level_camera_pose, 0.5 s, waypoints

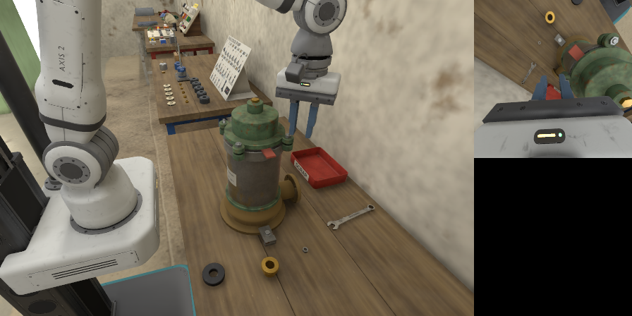R 132 267 478, 0 100 0, -91 0 42, 24. Base. Camera 582, -1 58 82, 100 2 0
R533567370500600500409500542024 B500500500

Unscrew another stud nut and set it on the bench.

R529569378500600501426500568024
